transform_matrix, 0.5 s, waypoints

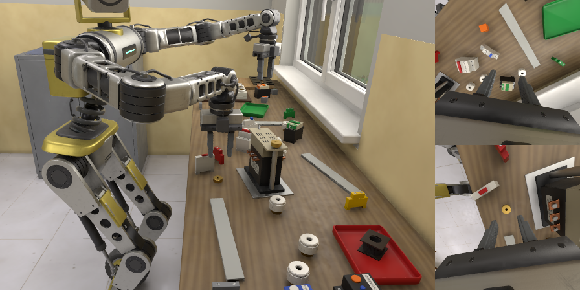R 412 -154 98, 0 0 -100, 97 23 0, 42. L 536 298 232, 0 0 -100, 63 77 0, 48. Base. Camera 490 -1053 502, -9 92 -39, 99 11 3
right matrix: -0.229 0.973 0.003 0.412 0.973 0.229 0.001 -0.154 0.000 0.004 -1.000 0.098; gripper: 0.042
left matrix: -0.774 0.634 0.000 0.536 0.634 0.774 -0.001 0.298 -0.001 0.000 -1.000 0.232; gripper: 0.048
base: 0.000 0.000 0.000

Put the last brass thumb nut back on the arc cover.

right matrix: -0.359 0.934 0.004 0.408 0.934 0.359 0.002 -0.154 0.000 0.004 -1.000 0.039
left matrix: -0.774 0.633 0.001 0.536 0.633 0.774 0.000 0.299 -0.001 0.000 -1.000 0.231
